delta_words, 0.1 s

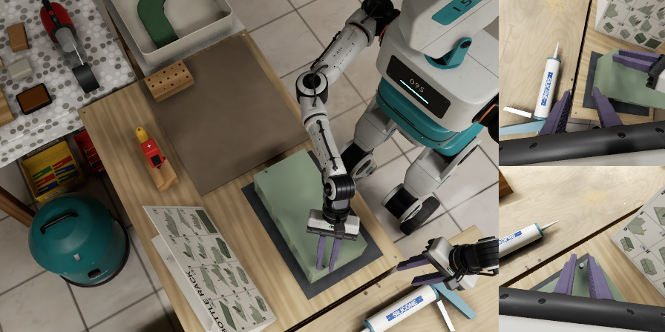R 138 1466 323, -11 82 -57, -98 0 19, 22. L 343 1384 281, -47 88 2, -69 -38 61, 44. Base. Camera 1628, -4 92 39, 100 5 0

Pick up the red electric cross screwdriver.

R up 1 L right 0 B500500500
